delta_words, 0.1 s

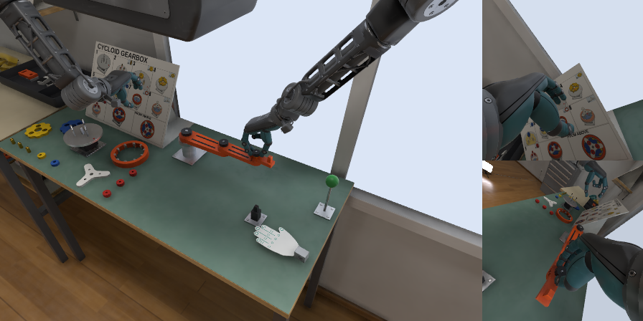R 45 623 754, -1 100 0, -91 0 42, 17, tips 15 30 124, 24 62 125, 6 62 125, -10 41 58. L -347 537 936, 15 85 51, -24 53 -82, 52, tips 15 -14 124, 24 -81 126, 7 -80 125, -10 -40 66. Base. Camera 1555, 0 66 75, 100 0 0

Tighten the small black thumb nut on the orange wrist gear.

R left 1 up 1 away 1 cw 9 close 15t502515495i499495498m500493497r500501498 L left 1 open 1t500500500i500500500m500500500r500500500 B500500500
